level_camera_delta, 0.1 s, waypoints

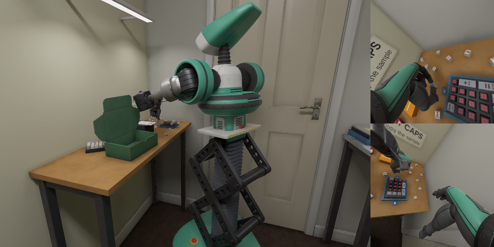R 35 209 1411, 0 100 0, -62 0 78, 96, tips 15 -12 123, 21 106 124, 4 106 125, -13 107 122, -28 104 102. L -214 352 1419, 0 100 0, 36 1 -93, 3, tips 18 -33 107, 18 -59 108, 6 -44 67, -10 -40 59, -21 -40 54. Base. Camera 392, 0 26 97, 100 0 0

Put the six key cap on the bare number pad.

R500499500500500500500 L522492493500523500497t500494497i501507497m500500498r500499499l500500500
